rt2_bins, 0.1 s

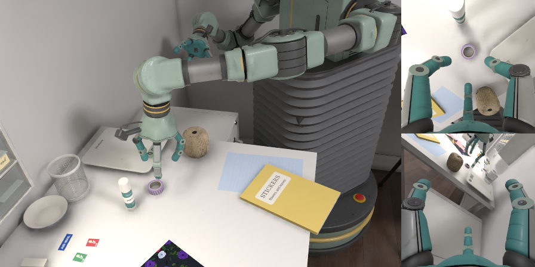R 431 -189 234, 65 71 -27, 76 -64 13, 142, tips 0 -82 147, 71 41 147, -71 41 147. L 698 167 207, 13 -2 -99, 56 -83 9, 71, tips 0 43 147, 38 -22 147, -38 -21 147. Camera 872 837 811, -32 -72 -61, -88 47 -9

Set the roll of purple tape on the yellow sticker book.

0 128 128 128 128 128 128 0 128 128 128 128 128 128 128 128 128 130 128 123 128 128 132 127 128 128 128 128 128 128 128 128 128
